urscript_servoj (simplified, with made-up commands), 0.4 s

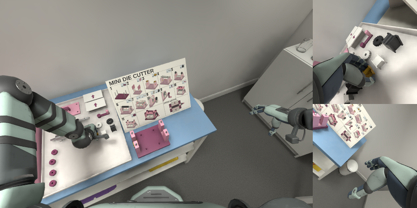R joints 139 105 58 119 71 1 -94, 388 -413 240, 2 -1 -100, 94 34 1, 81, tips 13 -10 103, 18 89 104, 4 90 105, -10 90 102. L joints 103 27 7 110 12 46 -1, 438 320 16, 0 1 -100, -92 -39 -1, 34, tips 12 -15 105, 17 -62 106, 3 -61 105, -11 -62 102. Torso joints 840. Base. Head 0 55. Camera 125 -2 743, 58 0 -82, -1 -100 0
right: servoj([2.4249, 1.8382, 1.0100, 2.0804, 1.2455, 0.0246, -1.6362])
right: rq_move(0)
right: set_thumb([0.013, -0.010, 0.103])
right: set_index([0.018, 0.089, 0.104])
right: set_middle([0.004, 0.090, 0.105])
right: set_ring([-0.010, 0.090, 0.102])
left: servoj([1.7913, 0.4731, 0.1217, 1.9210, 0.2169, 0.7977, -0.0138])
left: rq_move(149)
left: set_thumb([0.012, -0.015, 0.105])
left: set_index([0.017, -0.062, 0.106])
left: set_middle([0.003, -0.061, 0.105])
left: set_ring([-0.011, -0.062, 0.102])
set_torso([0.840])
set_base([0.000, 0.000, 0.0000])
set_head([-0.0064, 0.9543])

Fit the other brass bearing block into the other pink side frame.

right: servoj([2.4248, 1.8358, 1.0091, 2.0796, 1.2446, 0.0245, -1.6348])
left: servoj([1.7871, 0.4722, 0.1221, 1.9173, 0.2168, 0.7982, -0.0137])
left: rq_move(228)
left: set_thumb([0.014, -0.034, 0.101])
left: set_index([0.017, -0.049, 0.103])
left: set_middle([0.003, -0.053, 0.104])
left: set_ring([-0.011, -0.054, 0.102])
set_base([0.000, 0.000, 0.0002])
